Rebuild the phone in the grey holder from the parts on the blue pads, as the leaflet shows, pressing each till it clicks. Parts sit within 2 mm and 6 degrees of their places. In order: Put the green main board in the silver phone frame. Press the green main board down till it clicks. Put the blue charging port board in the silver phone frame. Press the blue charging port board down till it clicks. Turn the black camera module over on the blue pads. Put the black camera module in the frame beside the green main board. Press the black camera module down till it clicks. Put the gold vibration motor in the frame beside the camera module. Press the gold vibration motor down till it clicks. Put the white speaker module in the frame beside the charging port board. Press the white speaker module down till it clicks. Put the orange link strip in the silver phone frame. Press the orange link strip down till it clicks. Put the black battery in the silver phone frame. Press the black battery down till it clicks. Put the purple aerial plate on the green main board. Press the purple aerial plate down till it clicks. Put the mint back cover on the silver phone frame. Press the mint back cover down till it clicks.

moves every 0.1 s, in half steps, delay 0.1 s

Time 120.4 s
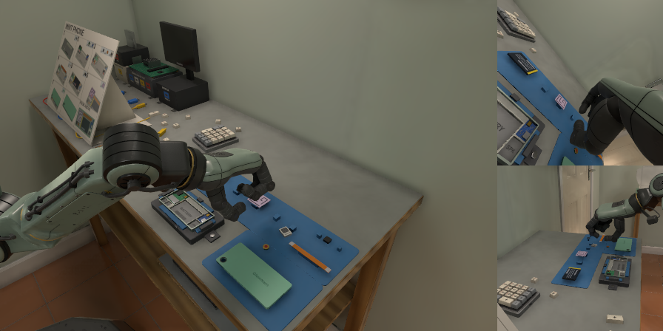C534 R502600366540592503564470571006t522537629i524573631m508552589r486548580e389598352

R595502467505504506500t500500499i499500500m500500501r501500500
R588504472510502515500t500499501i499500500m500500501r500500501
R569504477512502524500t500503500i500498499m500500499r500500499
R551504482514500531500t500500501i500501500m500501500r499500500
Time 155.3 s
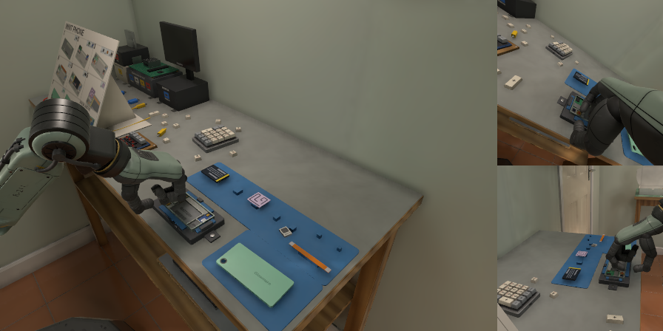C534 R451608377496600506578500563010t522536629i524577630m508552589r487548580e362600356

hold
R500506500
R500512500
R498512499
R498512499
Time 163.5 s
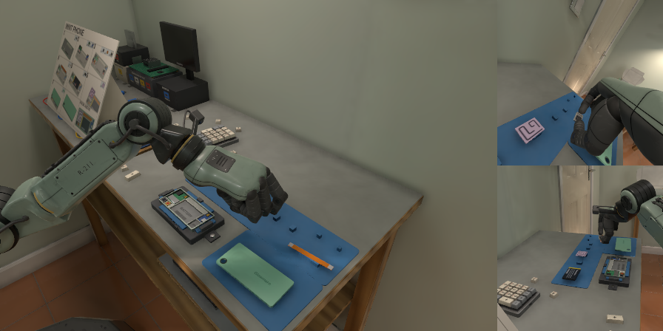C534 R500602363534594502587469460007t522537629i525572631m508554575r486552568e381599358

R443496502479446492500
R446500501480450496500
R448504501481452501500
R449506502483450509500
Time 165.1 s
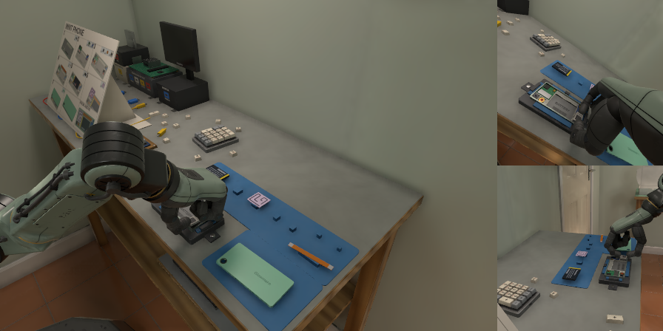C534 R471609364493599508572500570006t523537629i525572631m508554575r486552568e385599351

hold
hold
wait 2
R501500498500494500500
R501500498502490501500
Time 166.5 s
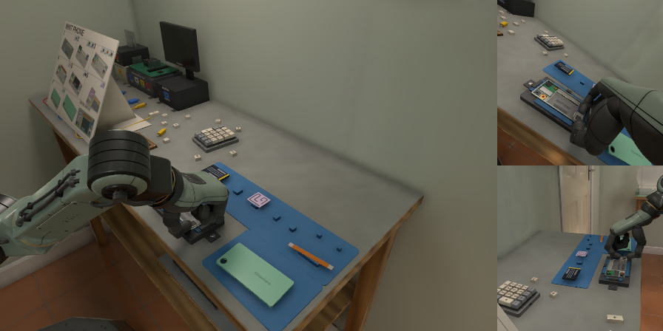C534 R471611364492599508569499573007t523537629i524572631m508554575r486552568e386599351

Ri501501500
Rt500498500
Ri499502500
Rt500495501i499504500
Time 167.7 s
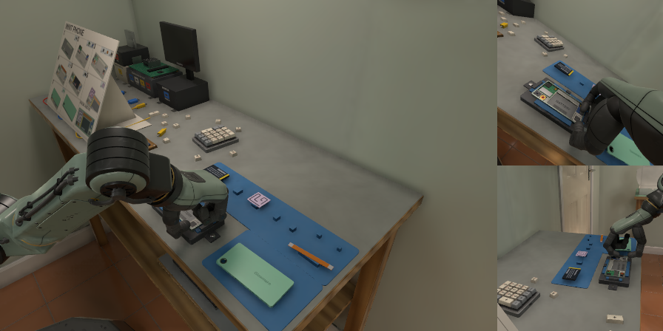C534 R470609364493599508569499573012t522534629i523578630m508553586r486550576e387599351

R483494487495500496500
R486496490r500500501
R492498493
R497498497498500499500
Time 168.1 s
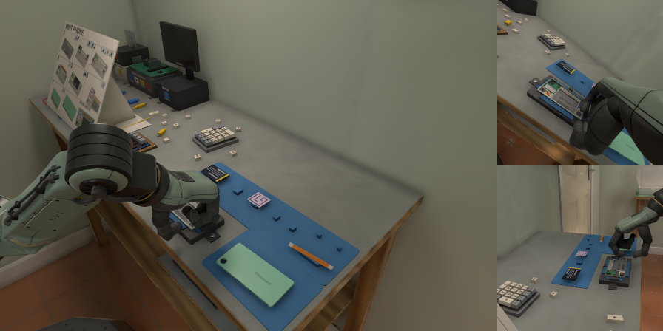C534 R467608361495600505569500573011t522535629i523578630m508552589r487548579e384599351

Rr500500501
hold
hold
R500506500
R500510500
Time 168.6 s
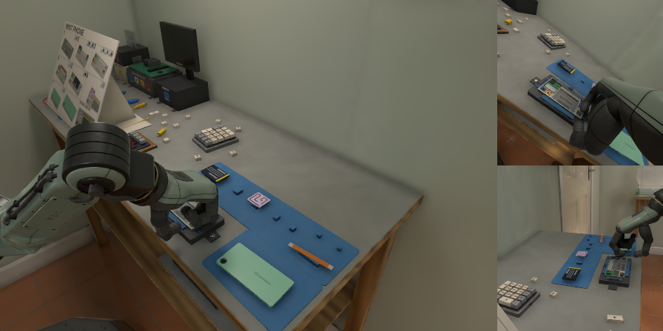C534 R467608361495600505569500573011t522535629i523578630m508552589r487548580e383599351

R500512500
R500512500
R500516500
R500520500
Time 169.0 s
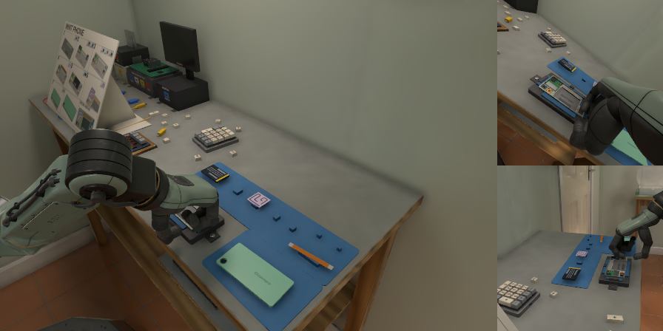C534 R467611361495600505569500573011t522535629i523578630m508552589r487548580e382599352

R498526499i500501502
R498534499
R496538499i499502505
R495542496
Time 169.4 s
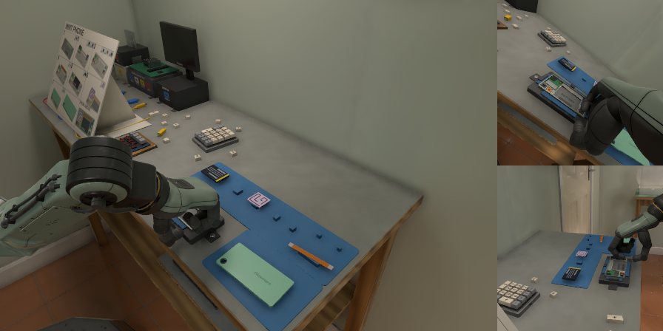C534 R468612361497600506569497573010t522535629i525576625m508552589r487548580e380599352

R495542496i498504508
Ri498504510
Ri497505511
Ri497506512
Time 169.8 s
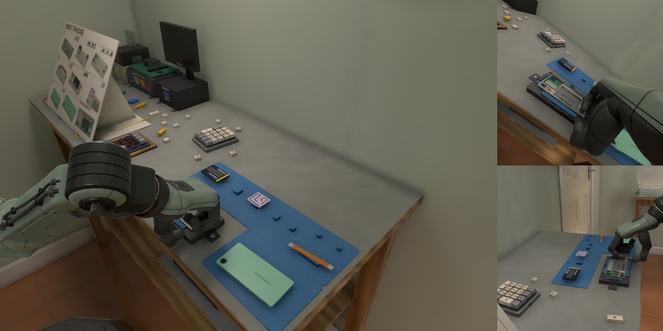C534 R468613361498600508569496573009t522535629i524575625m508552589r487548580e380599352

R493536496i497508512
R493512496i497508512
R495486496494500507500t500502499i498505507
R506474495495500496500t500505500i500498502
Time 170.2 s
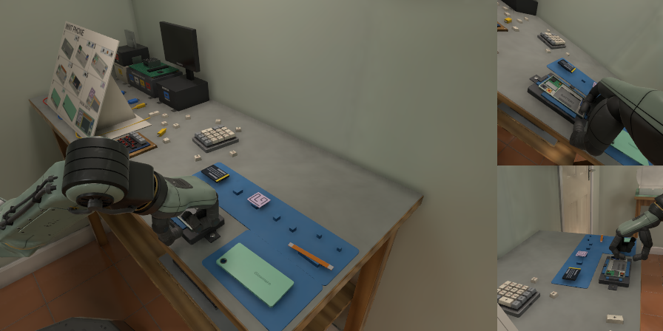C534 R467611361497600507569497573010t522535629i523577632m508552589r487548580e381600352

R516468494494502484500t500503499i501495497
R521470494493502475500t501507497i502488493m500500498r500500497
R526478491495502467500t500499500i500497498m500500501r499500500
R532484489496504463500t500501501
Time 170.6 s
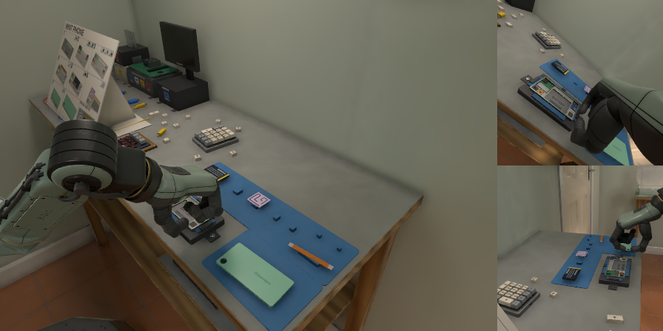C534 R472604359514599503568488572001t523541627i525569629m508552588r487548578e379600352

R540488485496504465500t500501500i500498500m499500500r500500499
R558488480496504470500t500498501i500501501m499500500r501500500
R576488474498504472500t500501500i500501500
R592490471499504483500t500500501i500503501m500500501r500500501
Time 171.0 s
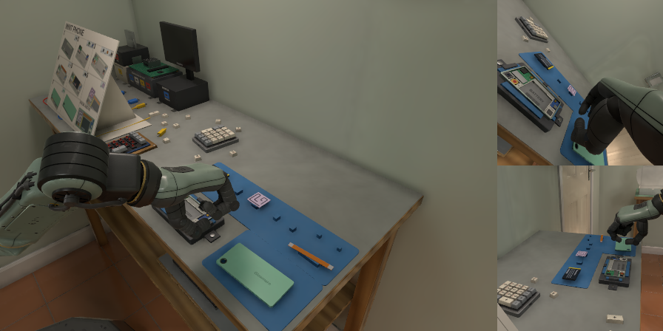C534 R486601355537593500566474570003t522539629i524571630m508552589r487548579e379600352

R598496471502504494500
R601500469502504501500
R599504469501506502500
R591508473501506498500
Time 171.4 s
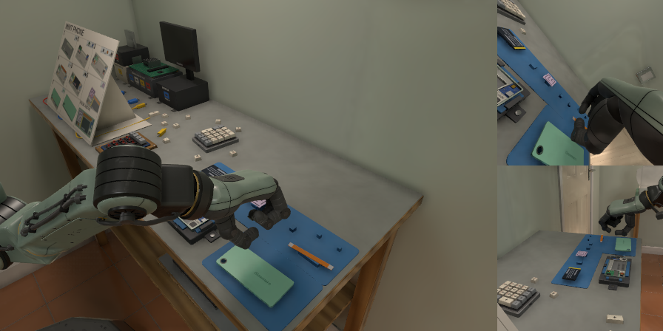C534 R508601348538593499568473568003t522540629i524573631m508552590r487548579e397596346

R578514475498504493500
R553518484498504491500
R529516492498504491500
R514512496
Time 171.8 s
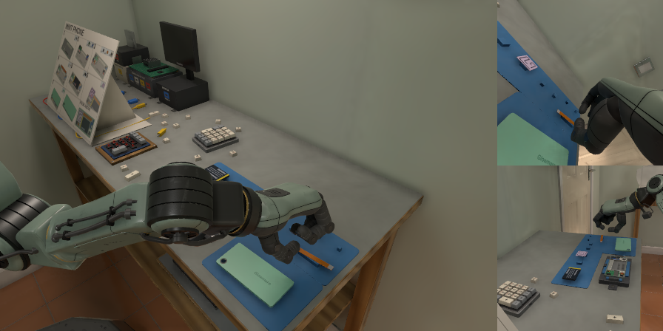C534 R520604344541591498569470566003t522540629i524573631m508552590r487548579e403594344

R507508498
R502504499501500498500
R502502501
hold
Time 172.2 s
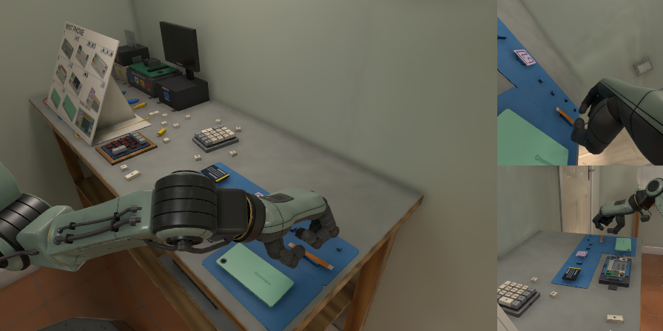C534 R522605343543590497568469566003t522540629i524573631m508552590r487548579e403594345

hold
hold
R520496495498496499500
R538494492494494498500
R535502494494494498500
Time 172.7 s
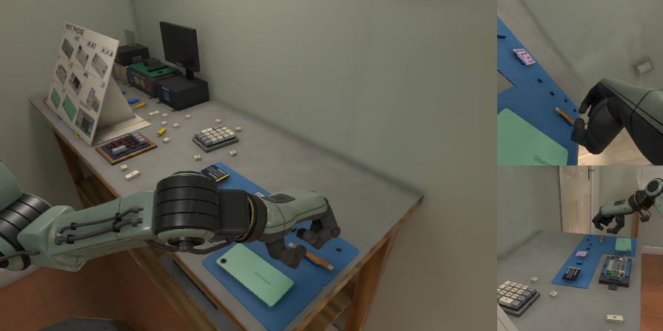C534 R525604343544590497567469568003t522540629i524573631m508552590r487548579e407592343

R522514496
R511514497499498498500
R507506498
hold
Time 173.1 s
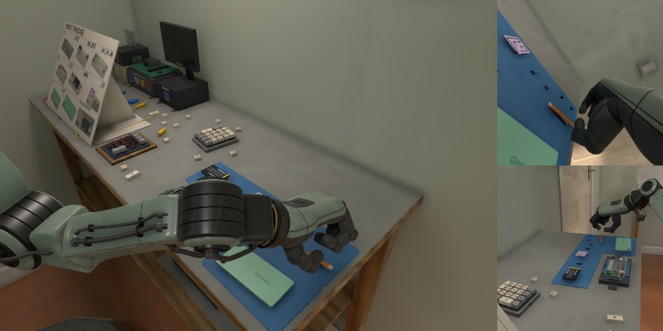C534 R529607342545589496565470570003t522540629i524573631m508552590r487548579e409591343

R502502501
R500502500
hold
hold
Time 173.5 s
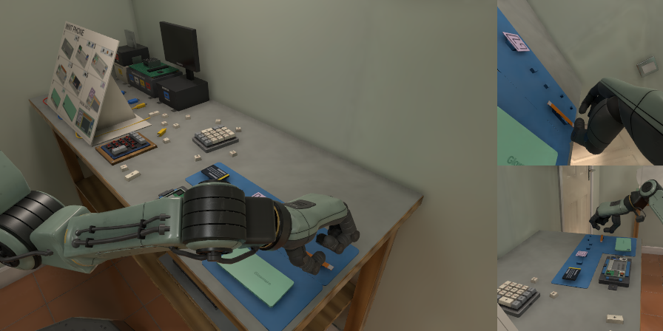C534 R530607342545589496565470570003t522540629i524573631m508552590r487548579e409591343

hold
R491504508502498515500
R481508513502496528500
R481508513503494532500
R484508512505496533500
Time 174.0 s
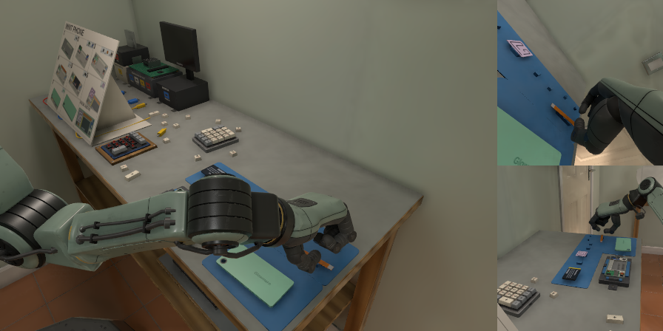C534 R527609344533594498567478571003t522540629i524573631m508552590r487548579e414589342

R488508511505496533500
R491510508505496533500
R496510505505494533500
R499510504506494531500
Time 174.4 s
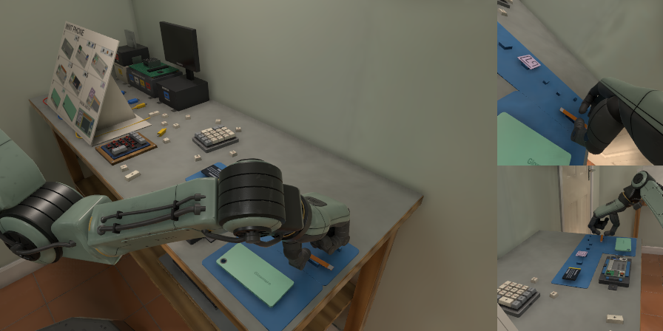C534 R523611346509600502568492573003t522540629i524573631m508552590r487548579e424583340

R499510502503498520500
R500512500
R500510500
R500506500
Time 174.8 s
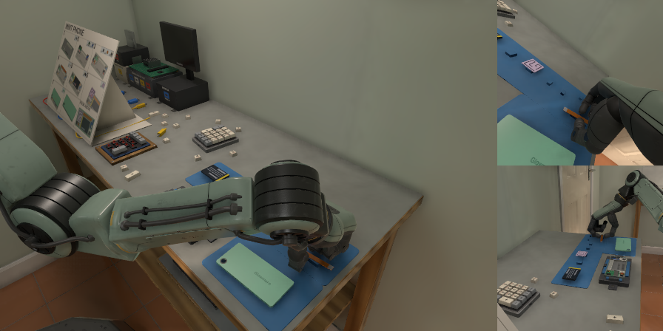C534 R523614346497600504567499574003t522540629i524573631m508552590r487548579e428580339

R500504500500500500500
hold
hold
Rt500502500i500498500
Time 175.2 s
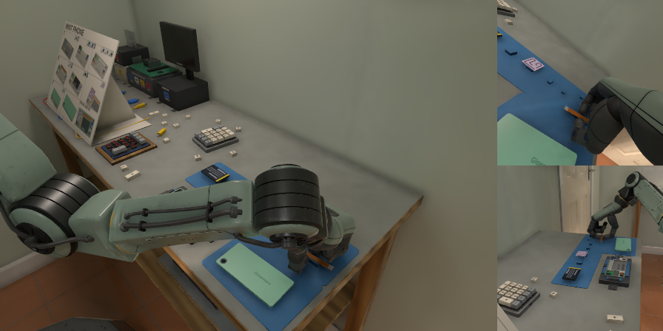C534 R523614346497600504567499574003t522541629i524573631m508552590r487548579e428580339

Rt500506500i500495500
hold
Ri500495500
Rt500499500i501495500
Rt500501499i500498499m500500499r500500499
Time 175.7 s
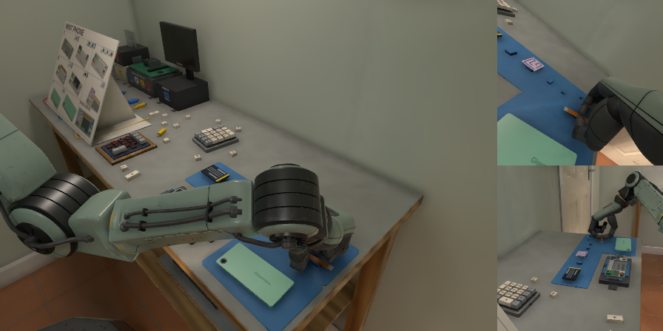C534 R523614346497600504567499574000t522545629i524568631m508552590r487548579e428580339

R500500500t500501498m500500497r500500497
Rt500504498i500499498m500500496r500500496
R500498500i500498499m500500496
R500494500m500500496r500501497
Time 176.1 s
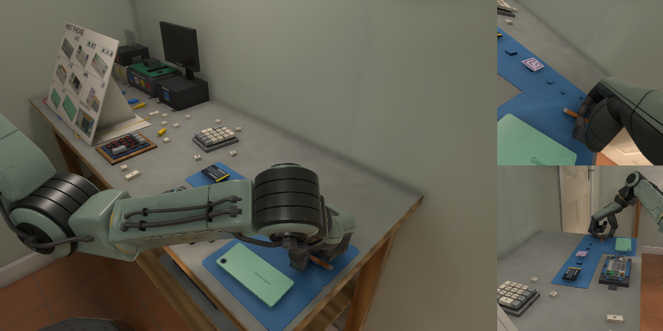C534 R523614346497600504567499574000t522545628i525567630m508552586r487548576e428580339

R500490500
R500486500
R500486500t500502499m500500499
R500490500
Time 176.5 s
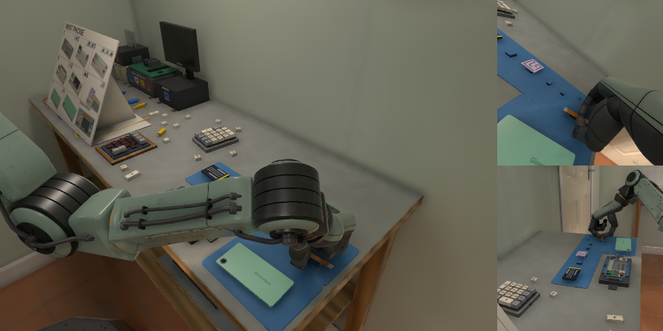C534 R523612346497600504568499574000t522546628i525567630m508552583r487549574e428580339

R500492500
hold
hold
hold
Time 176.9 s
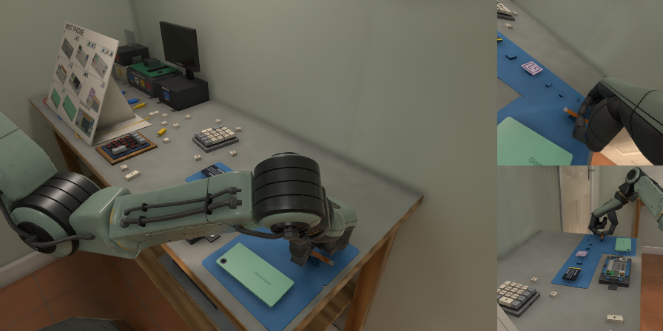C534 R523611346497600504567499574000t522546628i525567630m508552583r487549574e428579339

R490482507501502502500
R478464519505506506500
R458466536510510509500
R442484550514512515500
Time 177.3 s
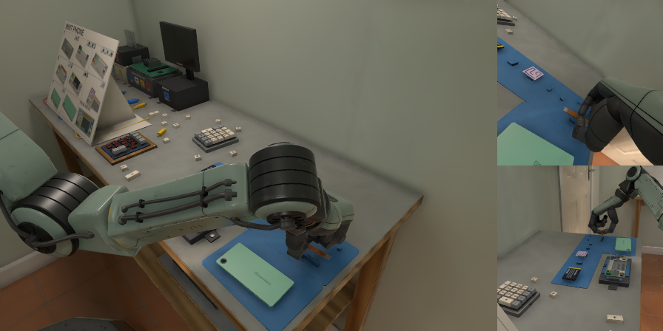C534 R519606349494600507570499572000t522546628i525567630m508552583r487549574e426581340

R440512549516512515500
R450532542513510514500
R467540528507508510500
R486536513505504506500
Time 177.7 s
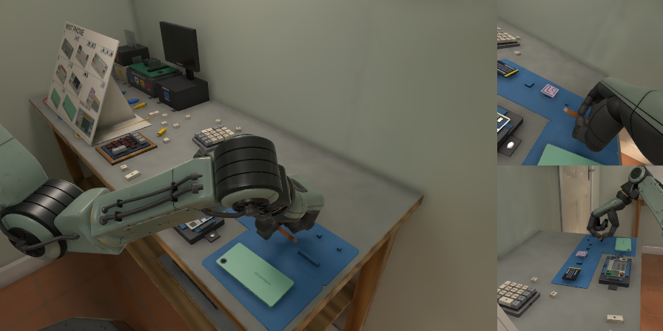C534 R507609359486597517576500565000t522546628i525567630m508552583r487549574e417587344

R495528503
R498522499
R500514500
R500510500t500501500
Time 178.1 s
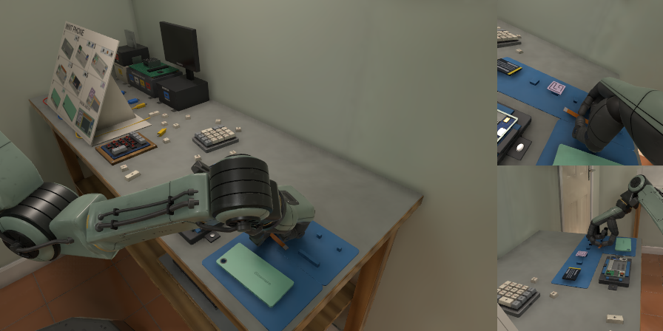C534 R506615360484597519576500564000t522546628i525566630m508552583r487549574e416588344

Ri500499500
Rt500499500i500501500
hold
Rt500498500i500502500
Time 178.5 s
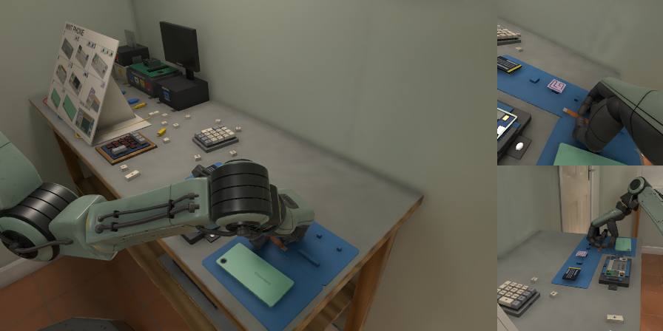C534 R506616360484597519576500565000t522545629i525567630m508552583r487549574e415588344

Rt500498500
Rt500496500i499504500
Rt500496500
hold
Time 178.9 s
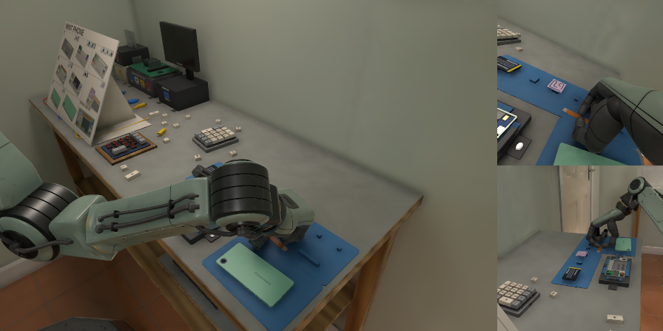C534 R506616360484597519576500565000t522543628i525569630m508552583r487549574e415588344

Rt500499500
R500500500499500498500
R499500502488500490500
R497498503478500483500m500500502r500500502
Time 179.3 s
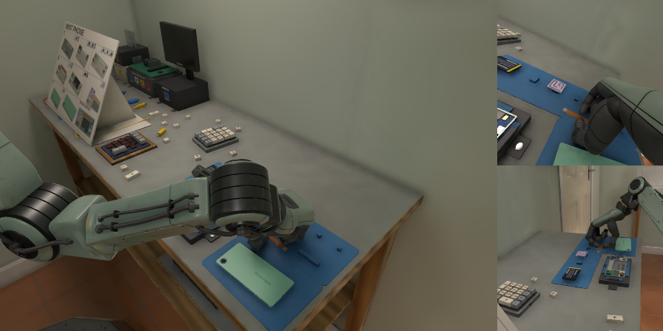C534 R506616360486597517576500564002t522541628i524571630m508552583r487549574e414589345

R496492505482500484500
R500488500490500491500i500501500m500500503r500499503
R513490485497504495500m500500503r500499503
R525492472501508496500r500499503
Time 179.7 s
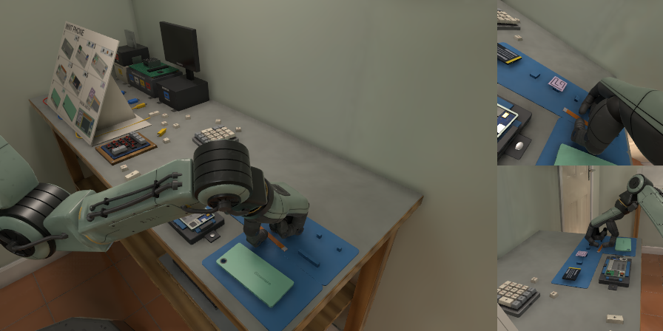C534 R507614360495600506577500564002t522541628i524572631m508552585r487549576e412590347

R525494472503508497500m500500503
R518496480503506497500m500500503r500500502
R509498490
R504498493
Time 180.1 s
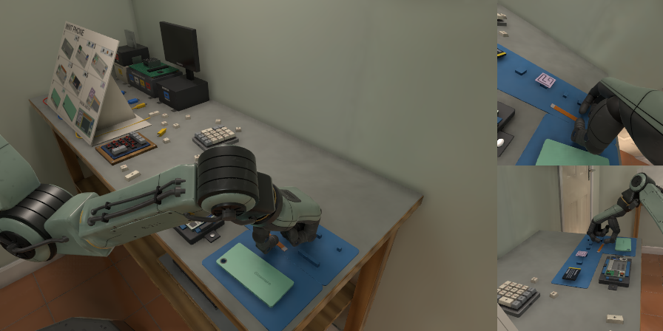C534 R511613355498600508580497560002t522541628i524573631m508552588r487548579e413589345

hold
R501500498
hold
hold
hold
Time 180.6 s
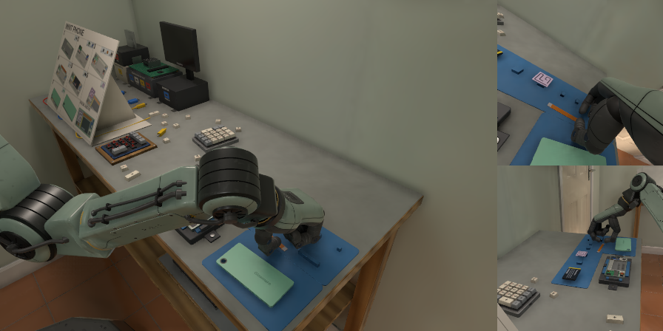C534 R512613354498600508580497560002t522541628i524573631m508552589r487548580e414589345

R498504499500508500500
R497508497500516500500
R496510499500512500500
R500510500
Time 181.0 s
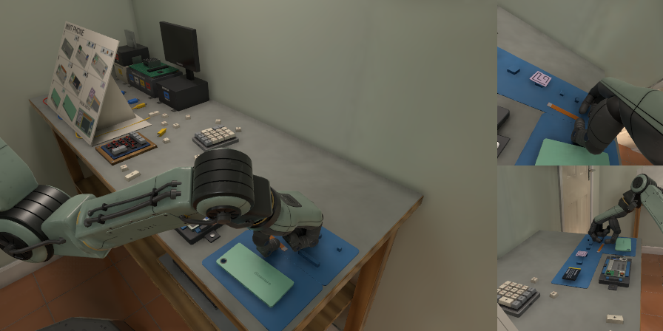C534 R511614354499600508584497554002t522541628i524573631m508552589r487548580e412590345

R500512500
R500510500
hold
Rt500501500i500498500
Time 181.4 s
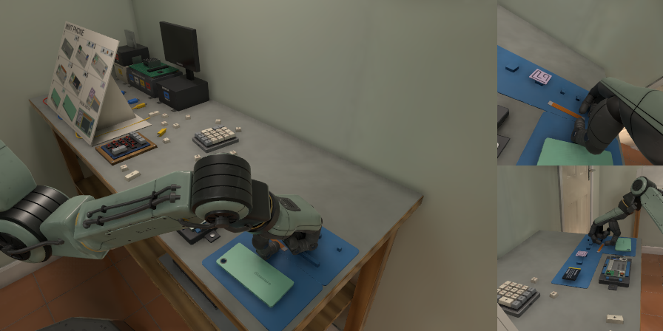C534 R511616354499600508584497554002t522541628i524573630m508552589r487548580e411591346

Rt500504500i500495500
hold
Ri501495500
Rt500503500i501495500
hold
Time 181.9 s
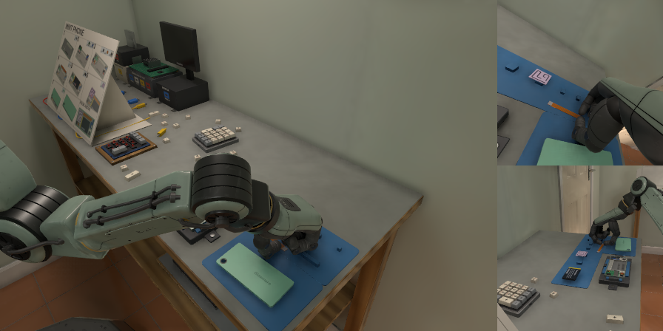C534 R512616354499600508584497554000t522544628i524568630m508552589r487548580e411591346

Rt500500499i500499499r500500499
Rm500500497r500500497
Rt500502499i500497499m500500496r500500496
R500496500r500500496
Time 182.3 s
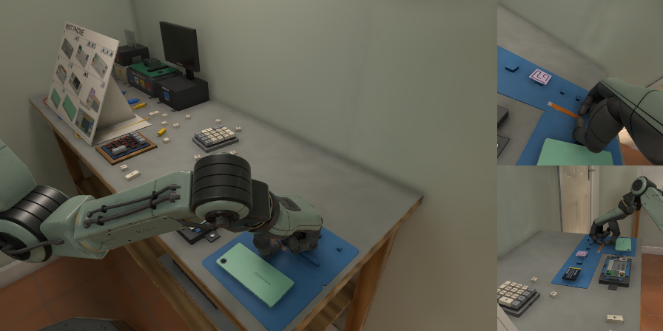C534 R512616354499600508584497554000t522544628i525567630m508552588r487548578e411591346

R500492500m500500497r500501497
R500486500m500500497r500501498
R500482500r500501498
R500482500
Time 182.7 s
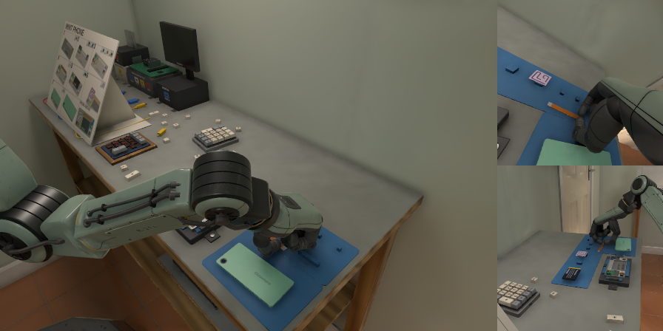C534 R512614354499600508584497554000t522544629i525566631m508552583r487549574e412590346

R500486500
R500490500
hold
R500498500
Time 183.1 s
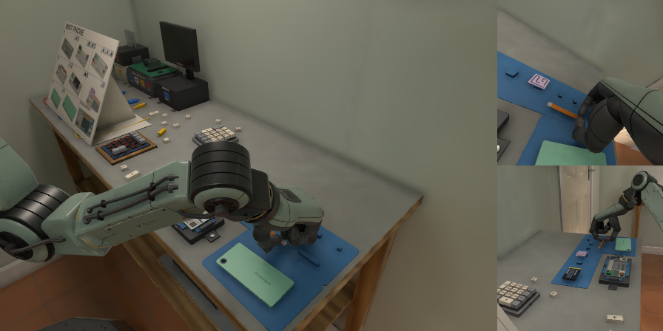C534 R511611354499600508584497554000t522544629i525566631m508552583r487550573e412590345

hold
hold
R491482504498500491500
R481468509497500482500
R473470513497500474500
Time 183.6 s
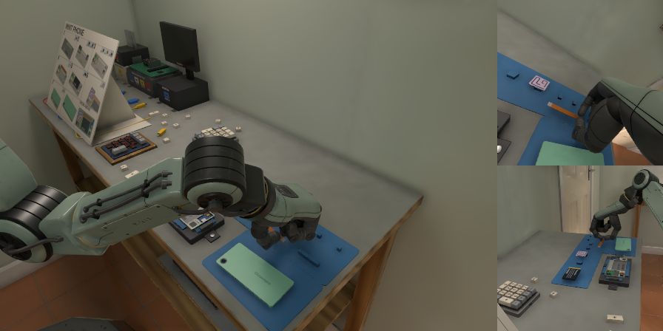C534 R510608354505600507584492554000t522544629i525566631m508552583r487550573e409592346

R468478516496500470500
R462484516495498467500
R456488521495498467500
R442488529496498472500
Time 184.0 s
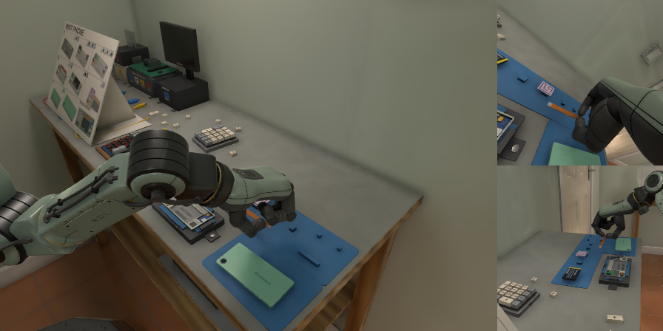C534 R504603357526596504580476555000t522544629i525566631m508552583r487550573e397596349

R426490539496498478500
R419496543498498491500
R419502543500496508500
R435506535500496523500
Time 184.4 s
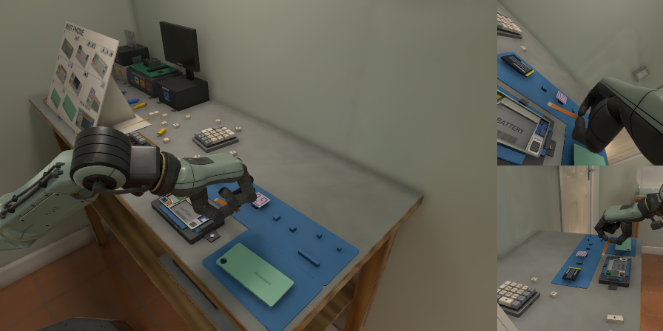C534 R486602367536593502576469557000t522544629i525566631m508552583r487550573e372600355

R457510527501496532500
R469514520502496536500
R475516515500498535500
R482518511500498527500
